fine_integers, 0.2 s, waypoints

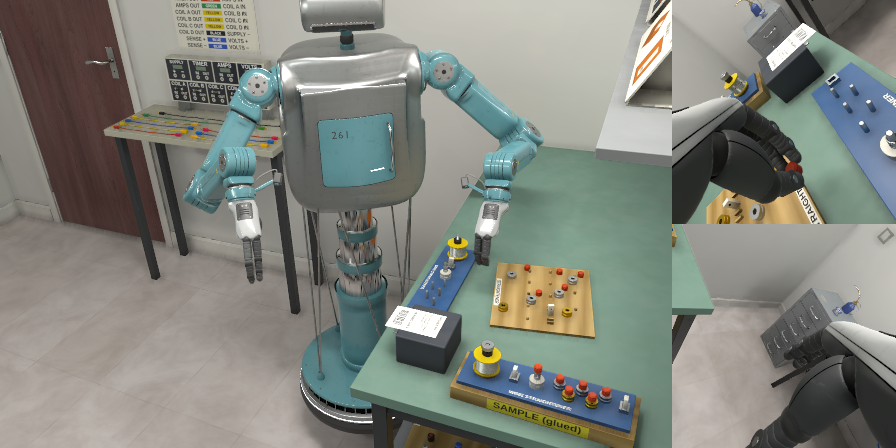R 492 -283 1021, 0 0 -100, 100 0 0, 96, tips 15 -12 123, 21 106 124, 4 106 125. L 432 255 914, 0 0 -100, -89 45 0, 7, tips 15 -36 124, 24 -59 126, 6 -59 125. Base. Camera 1696 -190 1778, -87 6 -49, 12 99 -7
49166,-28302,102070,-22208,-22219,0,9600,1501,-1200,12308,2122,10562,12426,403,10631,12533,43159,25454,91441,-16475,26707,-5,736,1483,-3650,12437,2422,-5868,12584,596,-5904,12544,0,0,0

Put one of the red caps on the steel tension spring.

49167,-28277,102066,-22211,-22220,-2,9600,1500,-1198,12309,2123,10560,12426,403,10630,12534,39824,21003,92018,-14838,27689,36,0,1526,-4191,12308,2331,-5465,12466,675,-5734,12461,3,7,-4
